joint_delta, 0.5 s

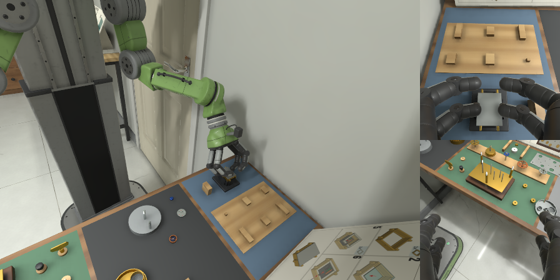R joints 86 -32 57 79 108 -152 54, 254 -445 139, 62 28 -74, 46 -89 5, 126, tips 18 -74 147, 18 74 147, -18 74 147, -18 -74 147. L joints 13 -24 27 94 33 -69 87, 517 242 54, 65 -7 -76, -10 -99 0, 20, tips 18 18 131, 18 -18 131, -18 -18 130, -18 18 130. Torso joints 828. Base. Camera 769 -153 527, -54 58 -61, 66 74 12

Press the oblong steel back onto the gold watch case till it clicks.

R497499500503498502501500 L500511485478492526485500t500500500i500500500m500500501r500500502 B500500500
